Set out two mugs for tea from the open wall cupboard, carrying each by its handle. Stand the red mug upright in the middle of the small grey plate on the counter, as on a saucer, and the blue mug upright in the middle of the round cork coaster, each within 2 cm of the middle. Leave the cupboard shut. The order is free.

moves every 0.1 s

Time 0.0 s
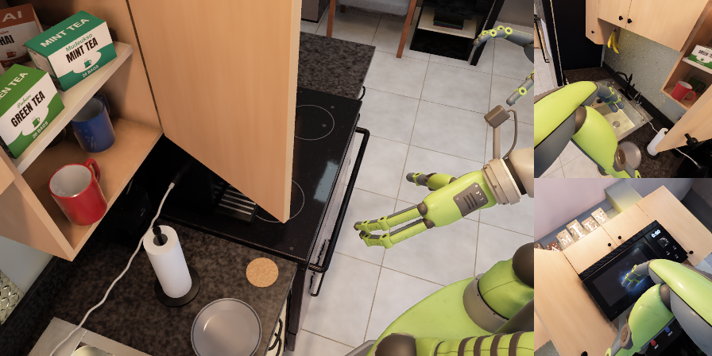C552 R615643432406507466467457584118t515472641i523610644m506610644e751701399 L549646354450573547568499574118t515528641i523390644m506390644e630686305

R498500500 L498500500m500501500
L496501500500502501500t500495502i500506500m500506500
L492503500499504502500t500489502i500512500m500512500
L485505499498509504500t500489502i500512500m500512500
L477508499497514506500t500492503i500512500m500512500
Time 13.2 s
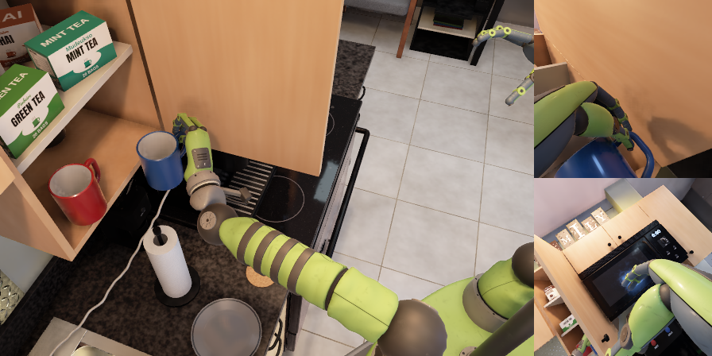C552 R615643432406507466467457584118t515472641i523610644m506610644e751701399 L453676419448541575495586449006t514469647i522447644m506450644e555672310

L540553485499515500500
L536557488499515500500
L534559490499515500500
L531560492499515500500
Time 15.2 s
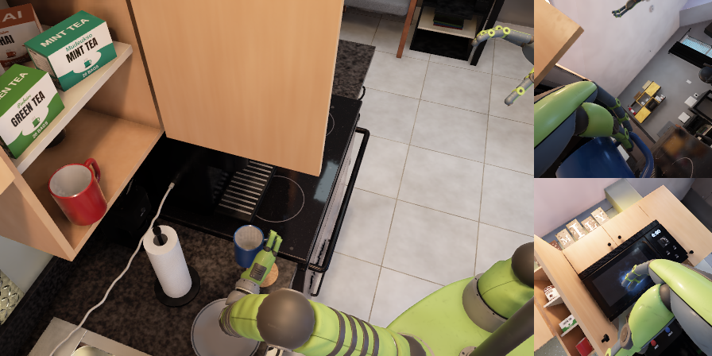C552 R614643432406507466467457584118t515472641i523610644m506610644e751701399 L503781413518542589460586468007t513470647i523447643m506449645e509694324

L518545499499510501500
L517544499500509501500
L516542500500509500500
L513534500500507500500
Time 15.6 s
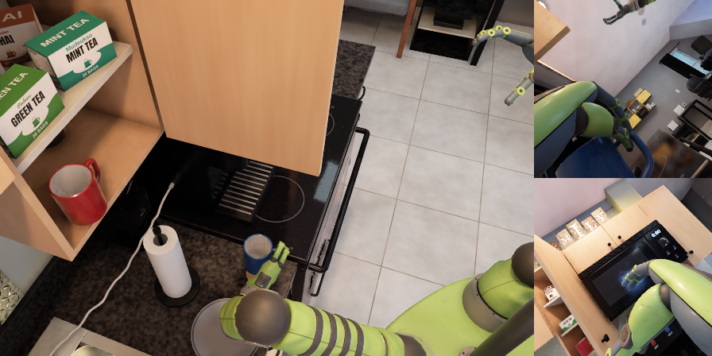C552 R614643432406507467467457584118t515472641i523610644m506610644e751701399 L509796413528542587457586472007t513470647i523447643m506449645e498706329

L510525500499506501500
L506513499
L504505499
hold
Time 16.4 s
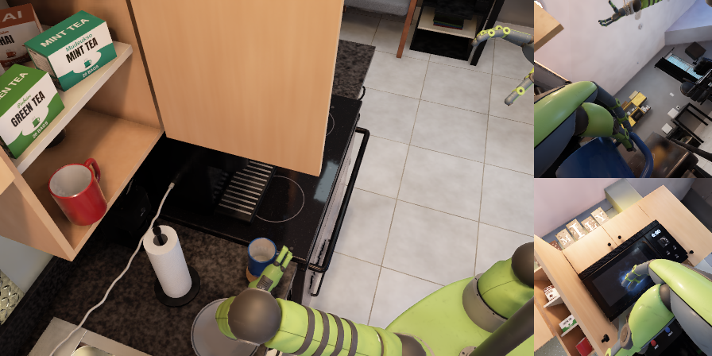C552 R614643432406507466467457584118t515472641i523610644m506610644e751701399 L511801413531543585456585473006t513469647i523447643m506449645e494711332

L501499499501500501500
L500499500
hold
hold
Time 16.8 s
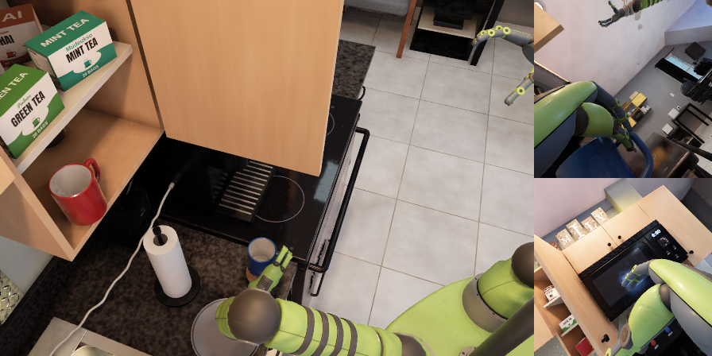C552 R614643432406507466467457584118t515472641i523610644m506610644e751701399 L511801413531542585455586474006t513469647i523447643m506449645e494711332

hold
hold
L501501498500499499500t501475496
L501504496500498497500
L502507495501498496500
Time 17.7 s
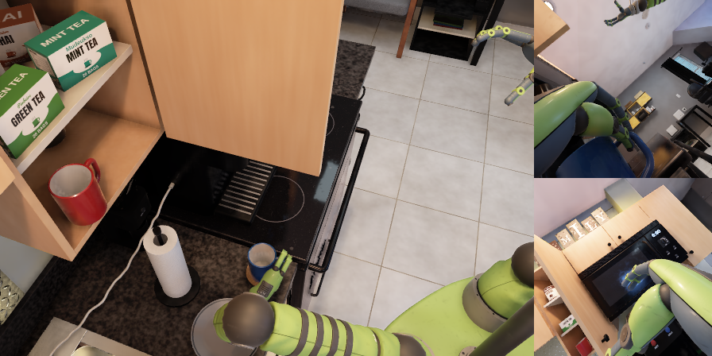C552 R614643432406507466467457584118t515472641i523610644m506610644e751701399 L511805412531540586462588473007t514470647i523447643m506449645e491716332

L501503499
hold
L501501500500500500500t501481498i498512495m500505497
Lt500494500i499504499m500502499
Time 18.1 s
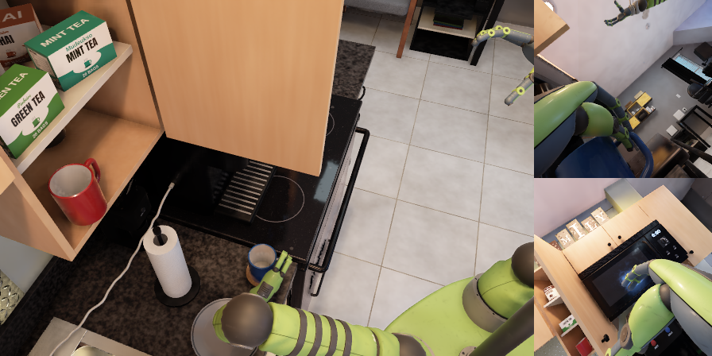C552 R614643432406507466467457584118t515472641i523610644m506610644e751701399 L511806412531539586462588473007t514470646i523447643m506449645e490717332

Lt500501500i500499500m500499500
Li500499500
Lt499501500i500499499m500498500
Lt499502500i500499499m500497499
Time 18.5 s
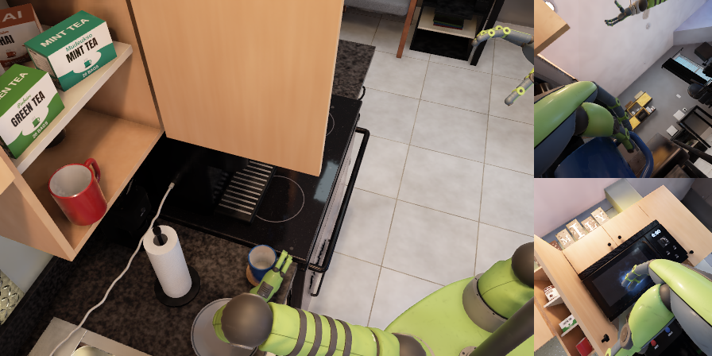C552 R614643432406507466467457584118t515472641i523610644m506610644e751701399 L511806412531539587462589473011t514472647i523444644m506447645e490717332

Lt500506500i500495499m500493499
Lt500512500i500489500m500487499
Lt501509500i500492501m500490500
Li500497501m500495500
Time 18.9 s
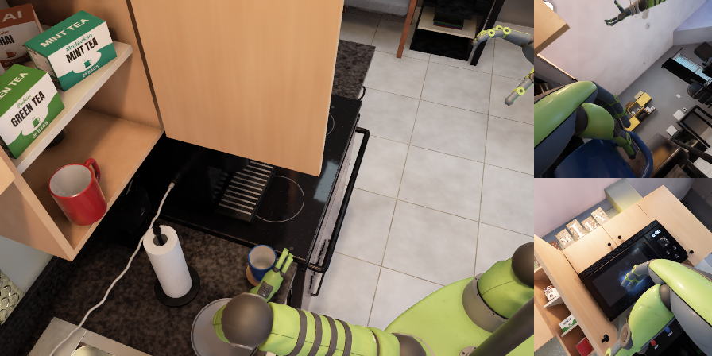C552 R614643432406507466467457584118t515472641i523610644m506610644e751701399 L511806412531539586462588473032t514482647i523435643m506435644e490717332

hold
Lm500501500
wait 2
L499498492
L497495485
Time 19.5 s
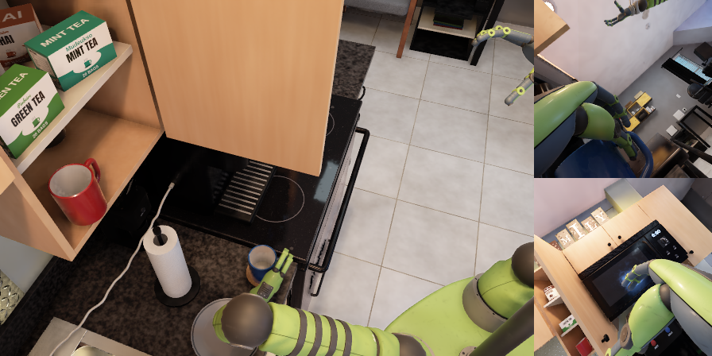C552 R614643432406507466467457584118t515472641i523610644m506610644e751701399 L511806411531539586462588473033t515483647i523436644m506436644e490717332

L495489476499498500500
L493482472497496499500
L491469471493491498500
L489456474490487497500
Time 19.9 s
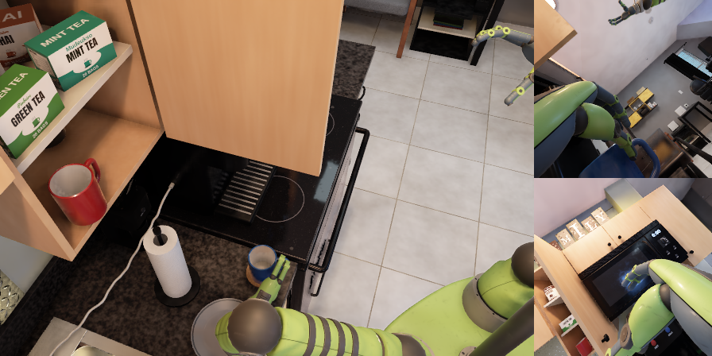C552 R614643432406507466467457584118t515472641i523610644m506610644e751701399 L508799402526543586465588467033t515483647i523436644m506436644e495710326

L486445477489483497500
L482439480489482498500
L477437484491482500500
L473437487492483501500
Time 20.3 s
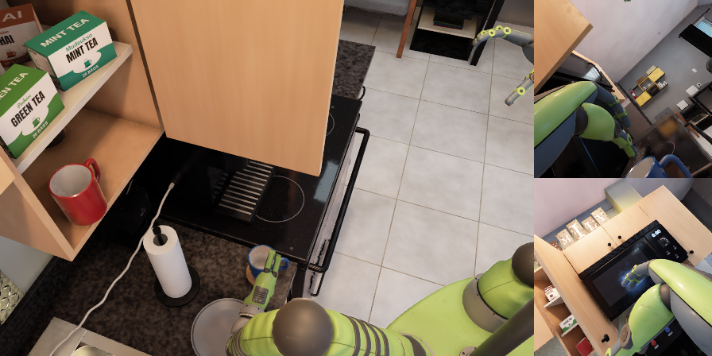C552 R614643432406507466467457584118t515472641i523610644m506610644e751701399 L502783396512552584474584452033t515483647i523436644m506436644e515689317

L470439491494483501500
L467440493496483500500
L465441496498483500500
L463442497499483500500
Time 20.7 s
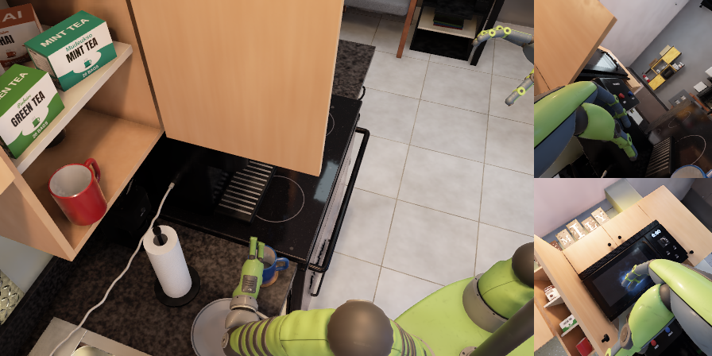C552 R615643432406507466467457584118t515472641i523610644m506610644e751701399 L490763393496558582484580442033t515483647i523436644m506436644e537677312

L463442498499484500500
L463442499499483500500
L462442499500483500500
L462443500500483500500
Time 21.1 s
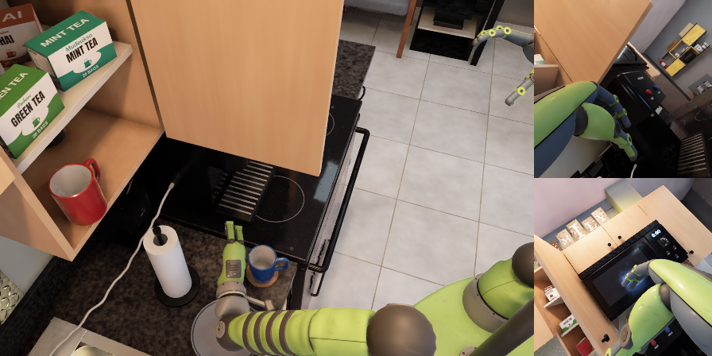C552 R615643432406507466467457584118t515472641i523610644m506610644e751701399 L477744393481559578495579439033t515483647i523436644m506436644e551673308

L462444500501483500500
L462444501501483501500
L461444501501483501500
L461444501501483501500
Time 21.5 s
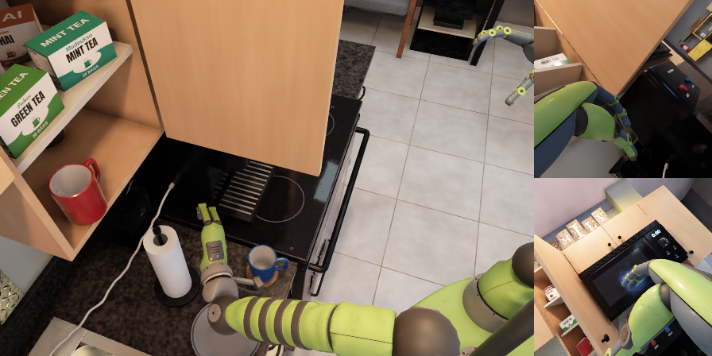C552 R615643432406507466467457584118t515472641i523610644m506610644e751701399 L462723393465559573508580440033t515483647i523436644m506436644e559671306

L461444501501483501500e512498502
L461444501502483502500
L461444501502483502500
L462444501503483502500
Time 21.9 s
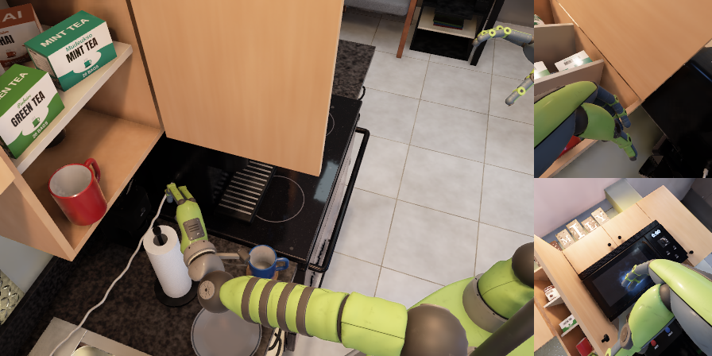C552 R615643432406507466467457584118t515472641i523610644m506610644e751701399 L448705392451557566518581444033t515483647i523436644m506436644e562671307

L462445501503483503500
L463446501504484504500
L465450501504485504500
L468455501504486505500
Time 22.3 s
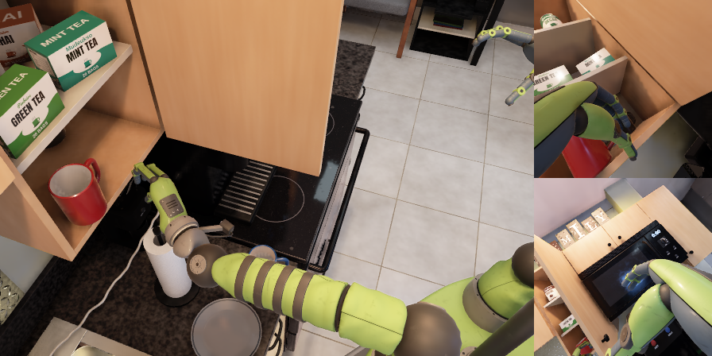C552 R615643432406507467467457584118t515472641i523610644m506610644e751701399 L435687392438553558525583451033t515483647i523436644m506436644e560671308

L470459501504487505500
L472461501504488505500
L477467501503490504500
L482474500503492504500
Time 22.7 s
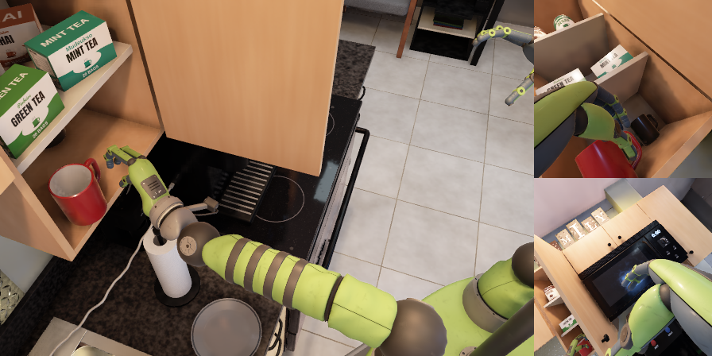C552 R614643432406507467467457584118t515472641i523610644m506610644e751701399 L425675392428547551527586457033t515483647i523436644m506436644e556672310

L490484500
L495492499
hold
hold
hold
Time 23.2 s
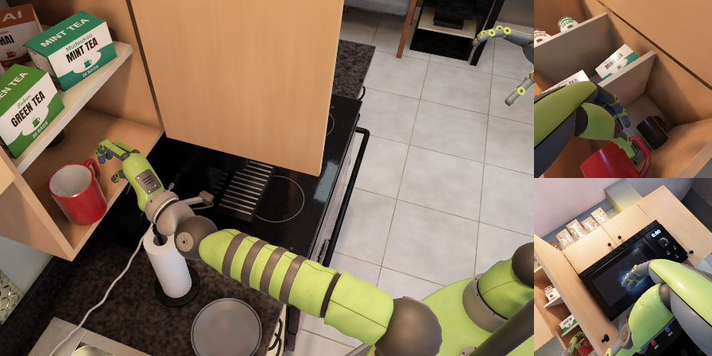C552 R614643432406507466467457584118t515472641i523610644m506610644e751701399 L423672392426545549526588459033t515483647i523436644m506436644e554672310

L493500503500499500500t500497500i500502500m500502500
L486501507m500501499
L478503510500498500500t500491501i500506499m500503499
L475504511t500498500i500501500m500501500
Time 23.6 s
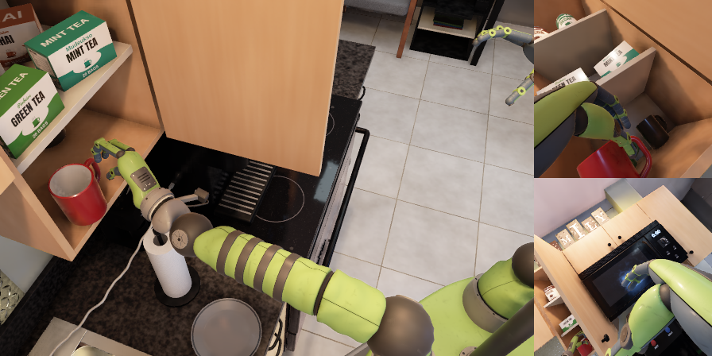C552 R615643432406507466467457584118t515472641i523610644m506610644e751701399 L420672394425545549527587460028t515480647i523438644m506437643e550673312

L476504510t500501499
L479503509t500503499
L483503508
L487503506
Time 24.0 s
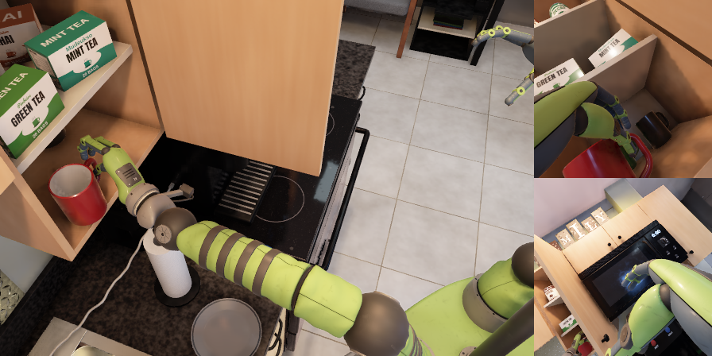C552 R614643432406507466467457584118t515472641i523610644m506610644e751701399 L412674397425545548527587460026t515479647i523438644m506438643e542675314

L492502504
L496500501
hold
Lt500497500i500503500m500502500
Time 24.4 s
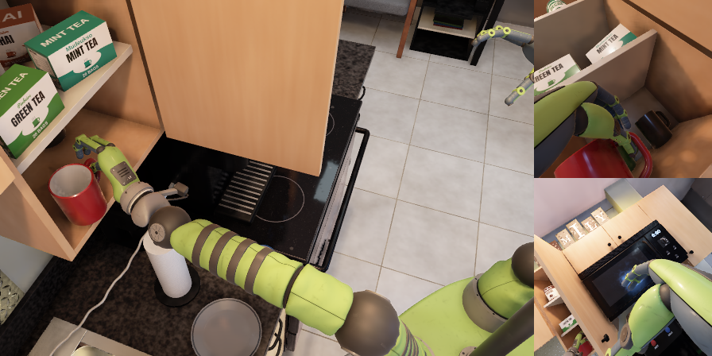C552 R614643432406507466467457584118t515472641i523610644m506610644e751701399 L409674398425545548527588460026t515479647i523438644m506438643e540676315

Lt500495500i500505500m500505500
Lt500495500i500505500
Lt500495500i500505500m500505500
Lt500501500i500505500m500505500
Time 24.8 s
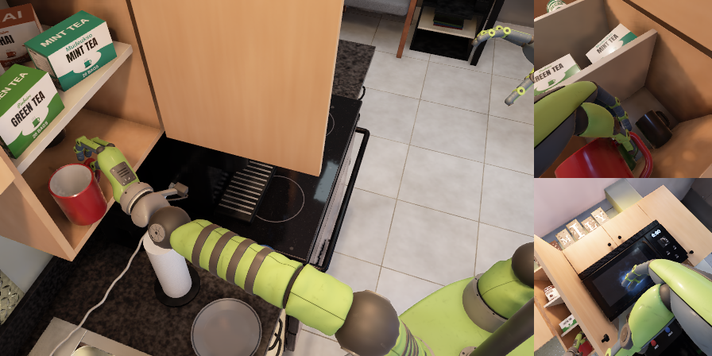C552 R614643432406507466467457584118t515472641i523610644m506610644e751701399 L409674398425545548527588460015t515474647i523444644m506443644e540676315

Lt500501500i500505500m500505500
Li500500499m501505500
Lm501505500
Li500499500m500505500
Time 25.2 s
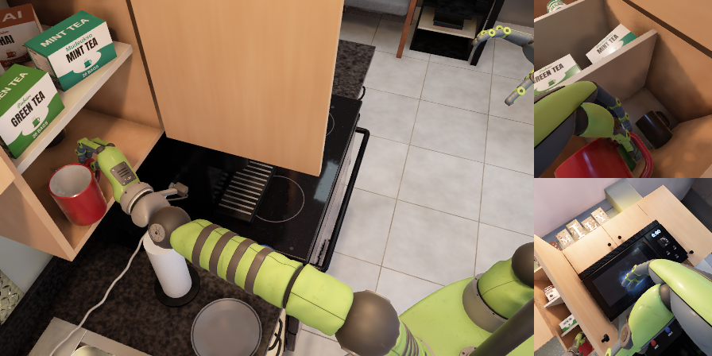C552 R614643432406507466467457584118t515472641i523610644m506610644e751701399 L409674398425545548527588460013t515475646i523446644m506449644e540676315

Lt500495500i500503499m500501499
Lt501484500i499509497m499503497
Lt502474498i497514494m499506496
Lt501480499i498510496
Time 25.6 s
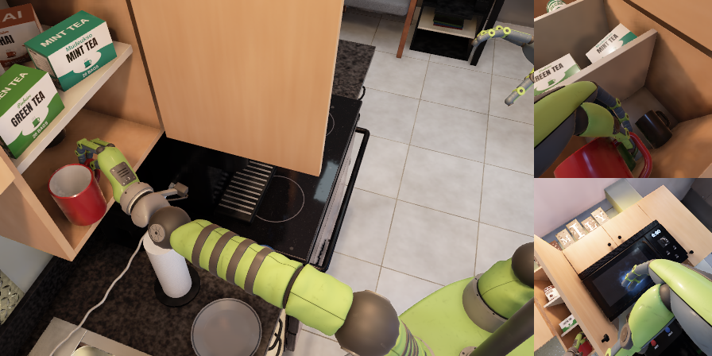C552 R614643432406507466467457584118t515472641i523610644m506610644e751701399 L409674398425545548527587460007t515471647i523448643m505450643e540676315

Lt501483499i498511496m500507497
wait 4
L501498499
L502496499499500501500
L502493499498501503500
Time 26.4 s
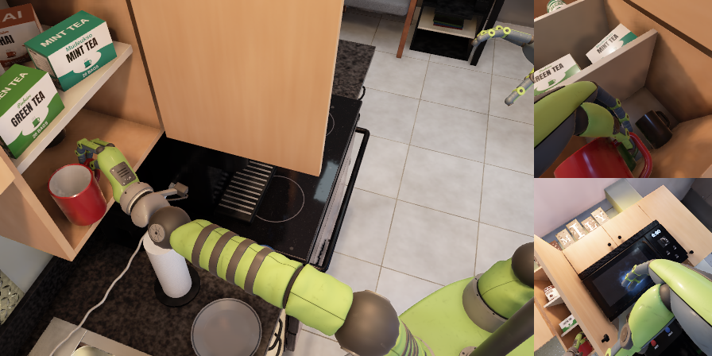C552 R614643432406507466467457584118t515472641i523610644m506610644e751701399 L409674398425545548527588460007t515471647i523448643m506450644e540676315

L502489499497502504500
L502487499496503505500t501481498i498511495
L502487499496503505500t501478498i498513494m500508496
L503489499497503504500t500475497i497515493
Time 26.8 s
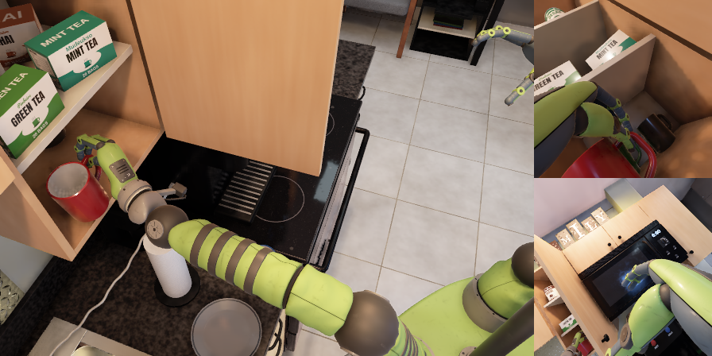C552 R614643432406507466467457584118t515472641i523610644m506610644e751701399 L409671398424544548523587456007t516471647i523448643m506451644e540676315

L502492499498502503500t500473497
L502495499
L501497499499500501500t499474497
hold
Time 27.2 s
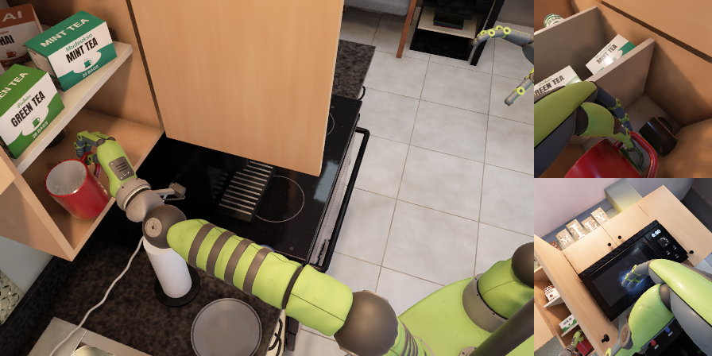C552 R614643432406507466467457584118t515472641i523610644m506610644e751701399 L410669398423542549519587454006t516471647i523448643m506451644e539676315

hold
R494503499500500499500t500503501i500497500m500497500 L506498498498501502500
R485506500499499498500t500508502i500492500m500492500 L512497495497502503500
R473511500498499497500t500510502i500488500m500488500 L524495490495504505500
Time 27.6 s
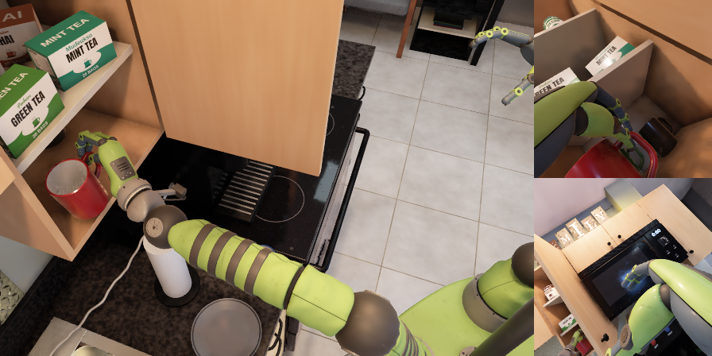C552 R613644432406508466466458584115t515476642i523606644m506607644e750700399 L411669398423542549517586453006t516471647i523448643m506451644e540675314

R464514501497499496500t500509503i500488500m500488500 L535494485495506506500
R458517501497499495500t500511501i500488500m500488500 L548495480495509505500
R456518501497499495500t500509500i500488500m500488500 L556499476497512503500e549489488
R455518501496499495500i500488500m500488500 L558511474498514501500e548490490
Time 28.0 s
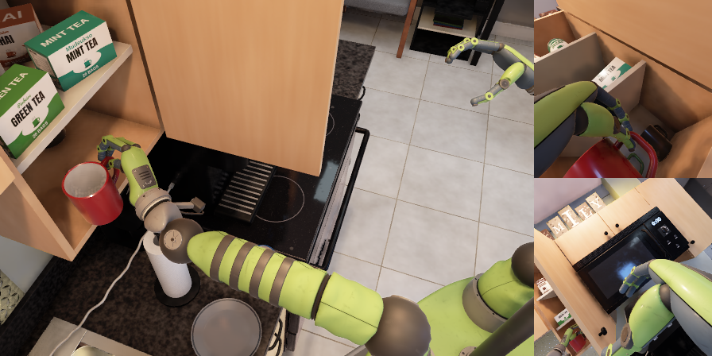C552 R601648432407511465463462585089t515489645i523592644m506592644e742693402 L422667394424540552509585448006t516471647i523448643m506451644e553672311

R455518502496499495500t500504500i500488500m500488500 L555526474499515500500t498474496
R455518502496499495500t500503497i500488500m500488500 L548541477499515499500
R454518502497499495500t500508499i500488500m500488500 L541551480500515499500
R455518501497499495500t500509501i500488500m500488500 L534558483499514499500
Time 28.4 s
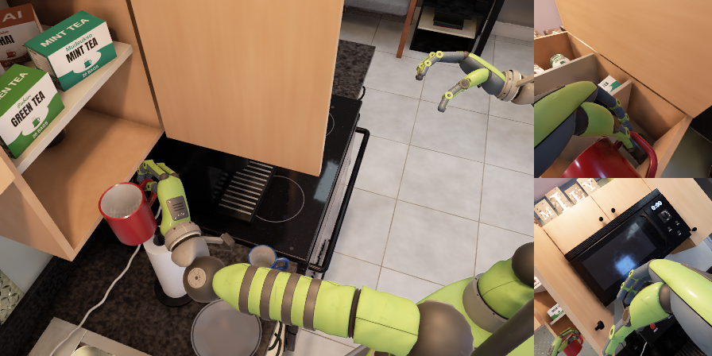C552 R584655433409516463460468586066t515493644i523574644m506574644e732685404 L442678386435540565499585447007t516471646i523448643m506451644e565670308

R455518501497499495500t500512502i500488500m500488500 L530561484499514499500
R455518502496499495500t500512502i500489500m500488500 L527563486499514499500
R455518502496499494500t500512501i500495500m500495500 L526564486499514500500
R455518502496499495500t500512501i500496500m500496500 L524565488500513500500
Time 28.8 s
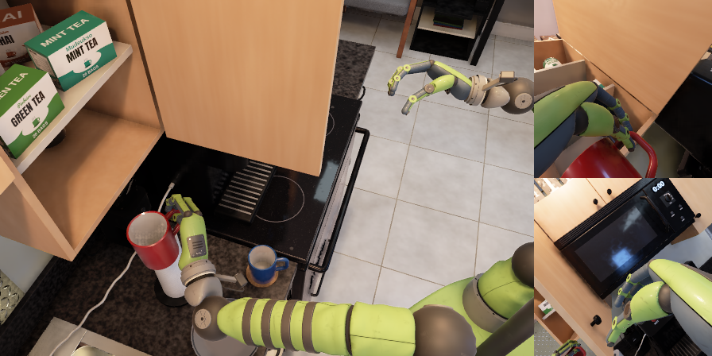C552 R569662433410520461457475586037t515509646i523560644m506560644e720679407 L452699381446540574491585448007t516471646i523448643m506451644e565671307

R455518502497498495500t500512501i500498500 L523565488499513500500t497474497
R455518502497499495500t500501500m500499500 L522566488499512499500
R455518502497499495500t500506501i499495499m500497499 L521566489499512500500
R455518502497499495500t500502500i500500499m500499500 L521567489499512500500
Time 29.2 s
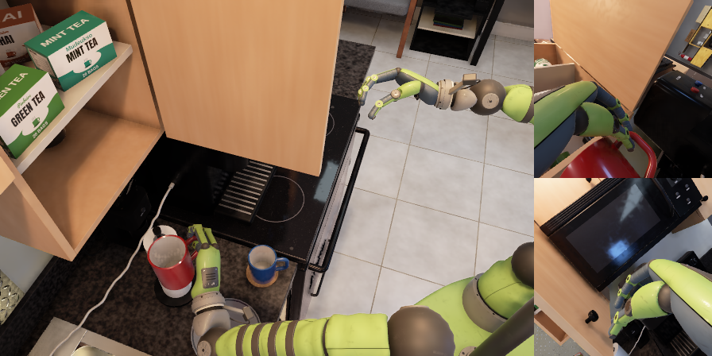C552 R554668433412524458454481586026t515517647i523557644m506558644e706674410 L460721378457540581484585449007t515471646i523448643m506450644e557672307

R456518502497499495500t500504500i500501500 L521567489499513500500
R456518502497499495500t500503499m500501500 L521566489499513500500m499509495
R456518502496499495500t499500500e450491494 L520566489500513500500
R456518502496498495500t500508500i499495498m500498499 L521566489500512500500
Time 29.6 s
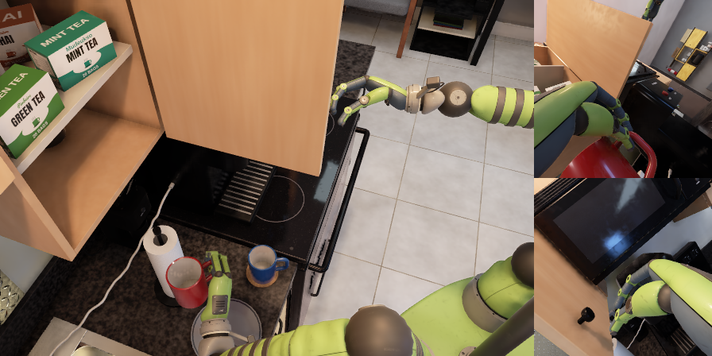C552 R540674434414527456452486586022t515521647i523558644m506558644e690670409 L466740375467540585478585452006t515470646i523448643m506450644e542676309

R456517501497498495500t500502500i500501500m500501500 L521566489499512500500
R456517501497499495500i500502501 L521565489499512500500
R456518502497499495500i501503501 L521564490499513500500e446533502
R456518502496499495500 L520560490499512500500
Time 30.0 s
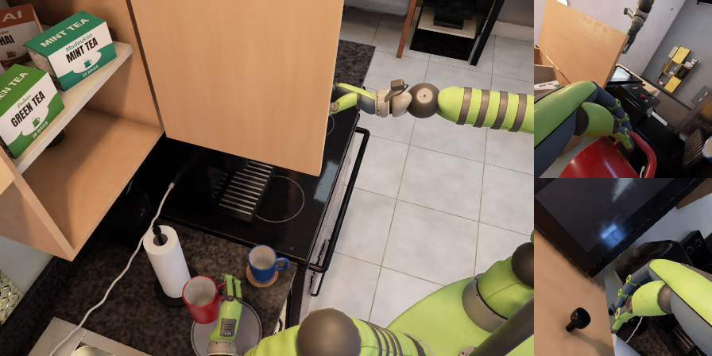C552 R523681434417531453449493586020t515524647i523558644m506559644e673669407 L474765372481540590471585456006t514470646i523448643m505450644e524684311

R458517502496499495500 L518556491499511500500
R464514501497499496500 L517551492499510500500
R473511501498500497500 L516547493500509500500
R485506501 L515545493500508501500
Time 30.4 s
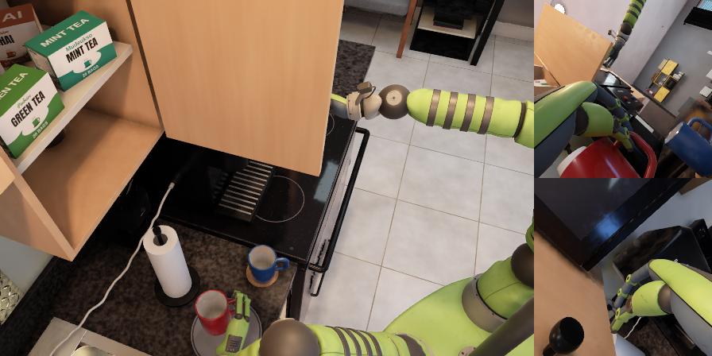C552 R510687435420534451448499585020t515524647i523559644m506559644e658671406 L480784369492540591466585459006t514470646i523448643m505450644e509696311

L515542493500508501500
L513534494499507501500
R502499499 L510525495
L506513497499503500500
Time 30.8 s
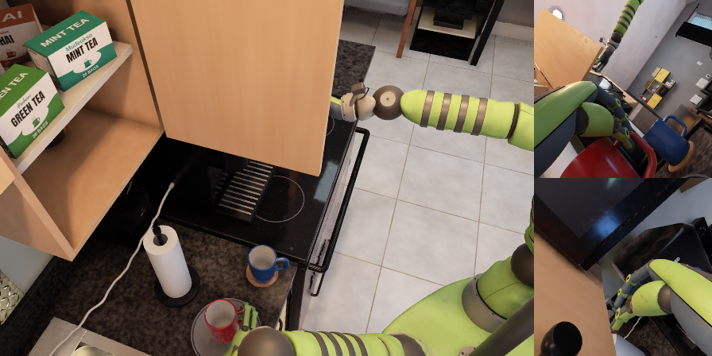C552 R508687435420534451448500585020t515524647i523559644m506559644e656671406 L484795368498540592463585462006t514470646i523448643m505451644e500706311

hold
L502500499
L502499499500500501500
hold
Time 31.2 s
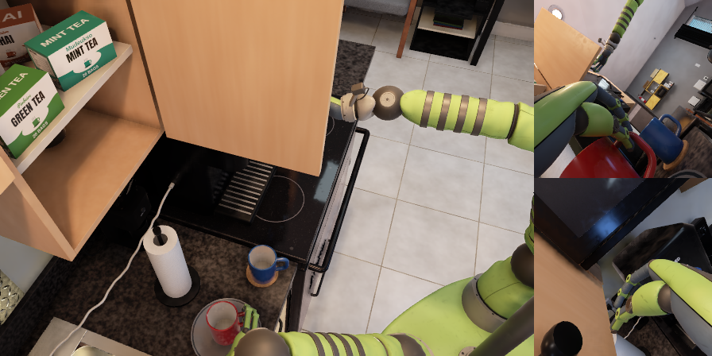C552 R508687435420534451448500585020t515524647i523559644m506559644e656672406 L485798367500540591463585462006t514470646i523448643m505450644e499707311

hold
L501498500
Li498514494m500510494
hold
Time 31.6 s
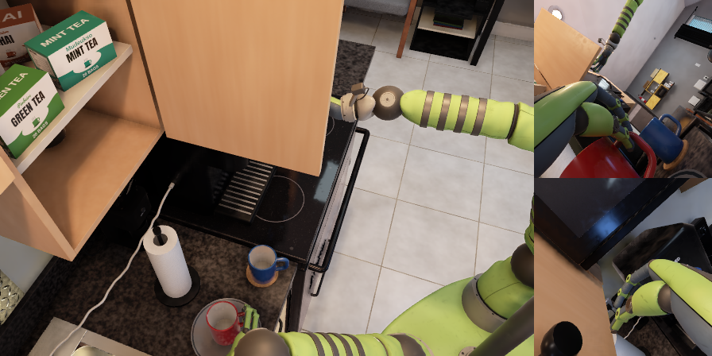C552 R508687435420534451448500585020t515524647i523559644m506559644e656672406 L485798367500540592463585463006t514470646i523448643m505451644e499707311

R504499499
R505498499 L502498500
hold
hold
